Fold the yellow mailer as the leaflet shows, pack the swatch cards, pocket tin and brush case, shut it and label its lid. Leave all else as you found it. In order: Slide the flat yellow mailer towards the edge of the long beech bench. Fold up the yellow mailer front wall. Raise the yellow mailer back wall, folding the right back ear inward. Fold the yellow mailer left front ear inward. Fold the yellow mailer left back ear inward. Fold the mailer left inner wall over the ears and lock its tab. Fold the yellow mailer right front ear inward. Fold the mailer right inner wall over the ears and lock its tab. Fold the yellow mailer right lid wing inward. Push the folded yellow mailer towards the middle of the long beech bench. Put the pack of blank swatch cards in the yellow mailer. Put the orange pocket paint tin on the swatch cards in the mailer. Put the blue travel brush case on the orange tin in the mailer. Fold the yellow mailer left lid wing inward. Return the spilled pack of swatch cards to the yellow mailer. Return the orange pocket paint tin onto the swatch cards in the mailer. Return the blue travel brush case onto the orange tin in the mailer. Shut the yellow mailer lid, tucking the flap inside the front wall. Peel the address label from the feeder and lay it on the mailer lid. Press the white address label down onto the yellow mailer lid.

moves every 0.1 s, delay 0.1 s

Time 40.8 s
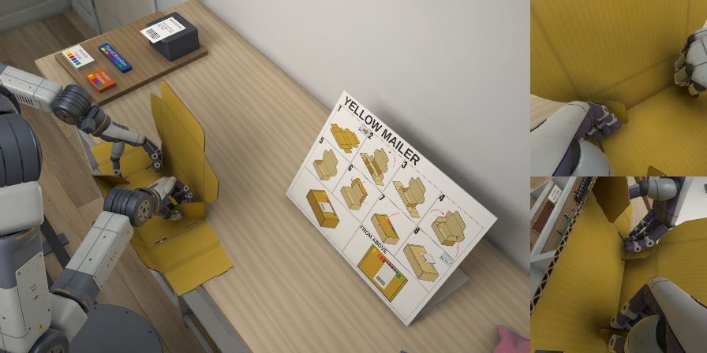C550 R452748435551585509480501598000t514534623i521547624m503545624r488545621l473548608e410699330 L422748466512590459408494461078t515499624i521407625m504407625r488406622l472405607e316686500

L478482547508497508500
L493483548514495513500t499500500m500501500
L505485548518493517500
L509494544518493518500
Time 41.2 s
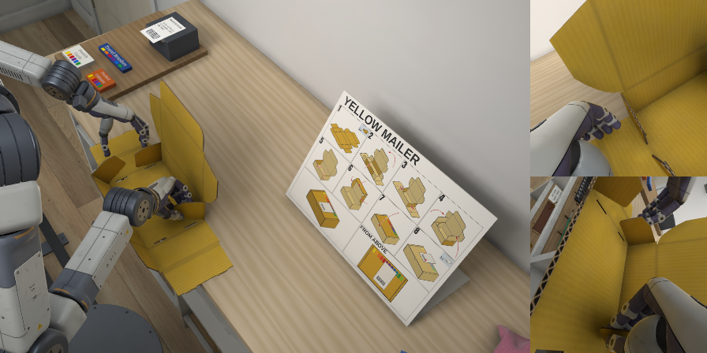C550 R451748436551585509480501598000t514534623i521547624m503545624r488545621l473548608e410699330 L413742484505595469410490457079t516500624i521407625m504405625r488406622l472405607e311674510

L509512535515494515500
L505526523511496510500
L501529510
Rt504538480m502489494r501498499 L498522501
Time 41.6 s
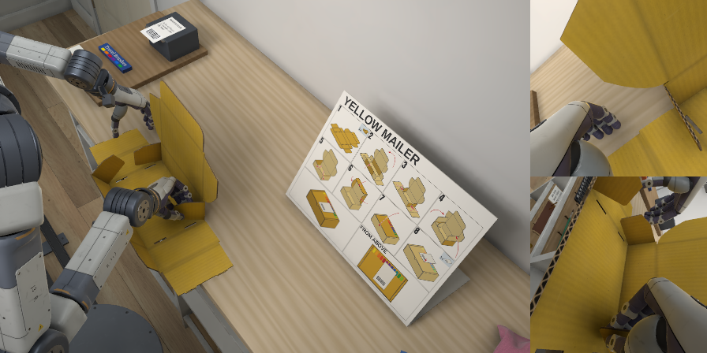C550 R451748436551586509480501598000t514534623i521546624m503546624r488545621l473548608e410699330 L415745499486598489417483447078t515500624i521407625m504406625r488406622l472405607e321679510

L496514497
R500504500499499501500 L494507495
R501502501500498501500 L488504492500499501500m500500501
R502501501500498500500 L485504491499498501500
